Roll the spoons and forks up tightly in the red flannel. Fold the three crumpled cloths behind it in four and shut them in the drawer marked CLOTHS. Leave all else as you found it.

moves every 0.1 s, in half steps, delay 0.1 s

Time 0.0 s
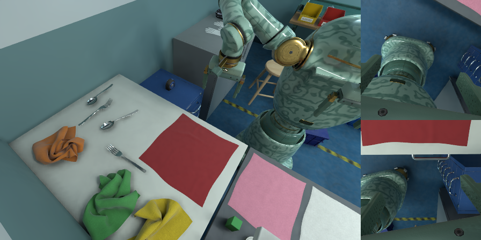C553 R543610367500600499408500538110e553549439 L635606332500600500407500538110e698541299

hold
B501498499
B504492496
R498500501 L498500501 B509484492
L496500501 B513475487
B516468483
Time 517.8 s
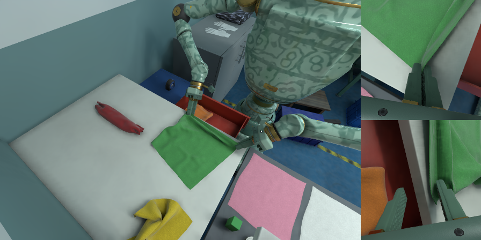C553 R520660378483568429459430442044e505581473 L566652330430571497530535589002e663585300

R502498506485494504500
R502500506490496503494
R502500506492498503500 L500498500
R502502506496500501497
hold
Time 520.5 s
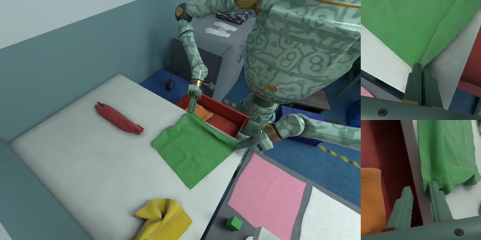C553 R520659381483557419465420451028e508582478 L566652330430571496530535589002e663585301

R505500491508512507500
R504502489508512507500
R504506492506510505500
R502508496504508505496
R503508500501506504500e503510490
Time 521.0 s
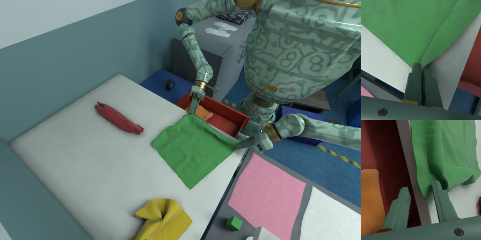C553 R521659378472560425464421450032e509586474 L566652330430571496530535589002e663585301

R504504505500502503496
R505502509498500501500
R506502511498500501497
R505502509498500501500
R505502506
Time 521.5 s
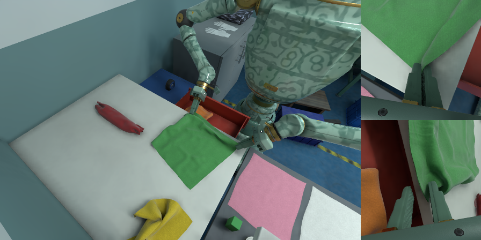C553 R522659379468558425466419452024e510587474 L566652330430571496530535589002e663585301

hold
hold
hold
R501500502500500500496
R500498500499500498494
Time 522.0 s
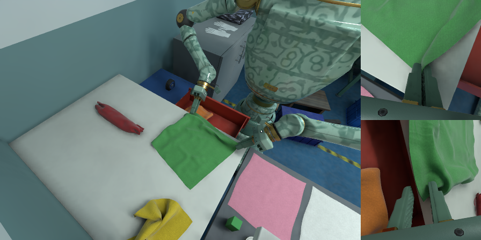C553 R522659380468558425466419452023e510588474 L566652330430571496530535589002e663585301

R499496498499498498495
R498494497499498498494
R498494497
R498494497500498500497
R498494497
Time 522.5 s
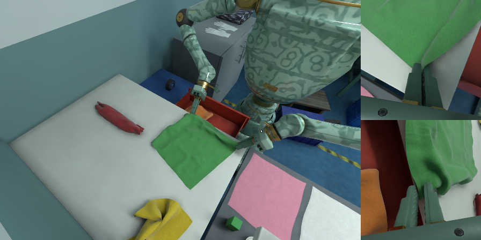C553 R522658379469557424466419453011e510587475 L566652330430571496530535589002e663585301

R498492497499498498497
hold
R499500498
hold
R500500500502498499497
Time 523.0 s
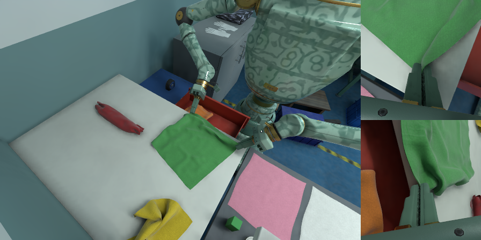C553 R521656379470557423466419453002e509585475 L566652330430571496530535589002e663585301

hold
hold
R500500500500500500504
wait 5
R504498505497500500500
R509498508497498500500
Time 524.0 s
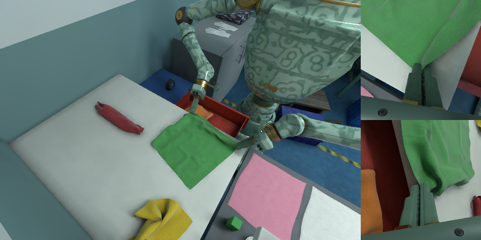C553 R521656379471557423466419452002e509585475 L566652330430571496530535589002e663585301

R513496513496496501500
R514494515493494501500
R516496518491494502500
R516498518493496501510
R515500519494496499505
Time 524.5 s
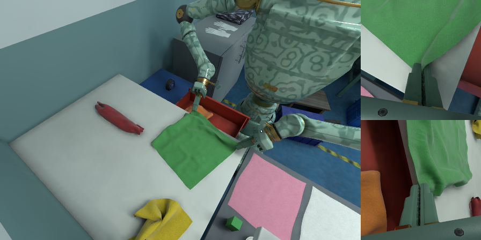C553 R524655382474553420468417455002e510584478 L566652330430571496530535589002e663585301

R512500516
R510504513498498501507
R506506508498500501518
R504508505
R502506503500500500504
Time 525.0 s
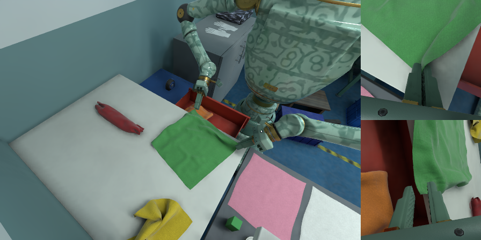C553 R527656386475551418469415457022e511583480 L566652330430571496530535589002e663585301

R501504502
R500504500
hold
hold
hold
